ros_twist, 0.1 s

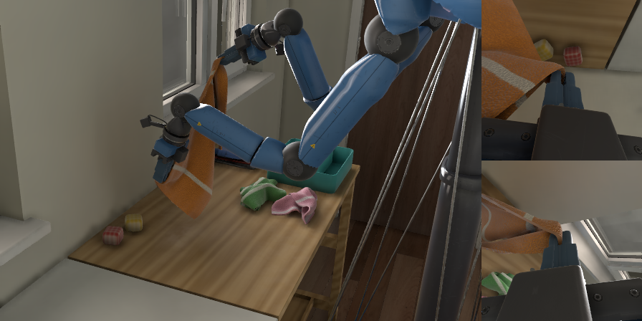R 555 71 521, 84 -7 -54, 48 -37 79, 3. L 635 276 226, 35 1 -94, 5 100 3, 4. Base. Camera -154 1469 875, 39 -84 -39, -90 -43 4

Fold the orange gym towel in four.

right_twist: {linear: {x: 0.000, y: 0.000, z: 0.000}, angular: {x: 0.00, y: 0.00, z: 0.00}}
right_gripper: {position: 0.000}
left_twist: {linear: {x: 0.000, y: 0.000, z: 0.000}, angular: {x: 0.00, y: 0.00, z: 0.00}}
left_gripper: {position: 0.001}
cmd_vel: {linear: {x: 0.000, y: 0.000}, angular: {z: 0.00}}
